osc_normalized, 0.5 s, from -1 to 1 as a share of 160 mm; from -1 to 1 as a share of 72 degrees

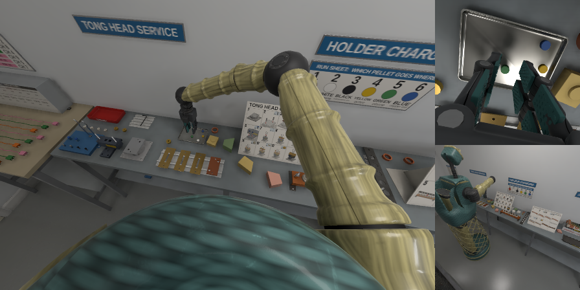R 707 318 920, -1 -2 -100, -4 -100 2, 28. Base. Camera 122 18 1637, 57 14 -81, 23 -97 0

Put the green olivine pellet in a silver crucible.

[0.009, 0.030, -0.041, 0.000, 0.000, 0.000, 0.49, 0.000, 0.000, 0.000]
